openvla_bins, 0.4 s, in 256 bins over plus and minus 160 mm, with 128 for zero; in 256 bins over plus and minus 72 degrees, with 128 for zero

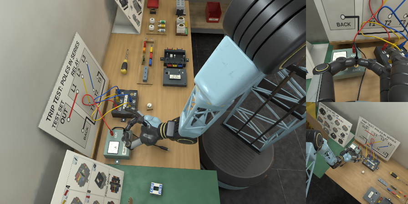R -117 125 832, -85 9 52, 24 -82 53, 5, tips 0 -17 159, 30 95 176, 0 11 161, -30 94 176. Camera 872, 1 -53 -85

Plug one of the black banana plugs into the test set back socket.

127 133 136 128 128 128 0 128 128 128 128 128 128 128 128 128 128 128 128
